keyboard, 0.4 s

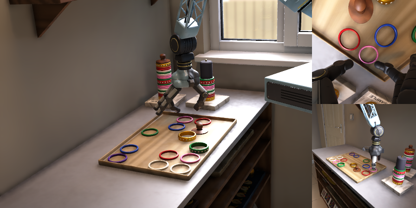R 82 618 1689, 0 100 0, -99 0 -16, 57, tips 0 -41 165, 30 124 157, 0 39 167, -30 124 158. Camera 671, -3 33 94, 100 8 0

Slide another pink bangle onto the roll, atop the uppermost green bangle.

> a7 f7 s12 q2
